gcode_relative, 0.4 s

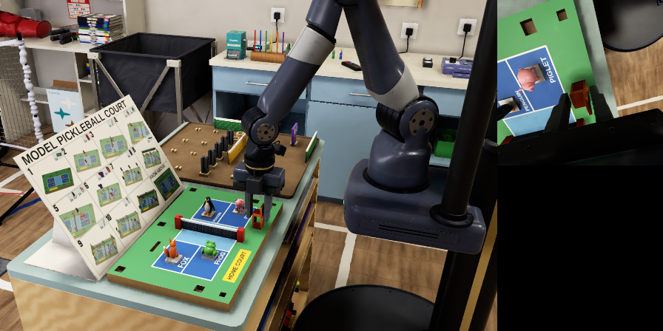R 364 205 61, 0 -1 -100, -100 3 0, 32. Base. Camera 120 1118 656, 25 -86 -44, -96 -29 1

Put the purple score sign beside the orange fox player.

G91 G1 X0.2 Y-2.9 Z29.0
